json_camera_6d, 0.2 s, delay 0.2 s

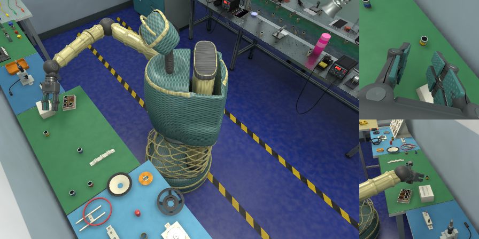R -749 -70 1384, -5 100 3, -100 -5 5, 41. Camera 1987, 1 -59 -81
{"arm": {"position": [-0.749, -0.070, 1.384], "rotation": [-0.050, 0.028, -0.998, -0.998, -0.047, 0.049], "gripper": 0.041}}

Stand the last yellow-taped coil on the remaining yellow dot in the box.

{"arm": {"position": [-0.761, 0.001, 1.338], "rotation": [0.129, -0.057, -0.990, -0.973, 0.187, -0.138], "gripper": 0.042}}
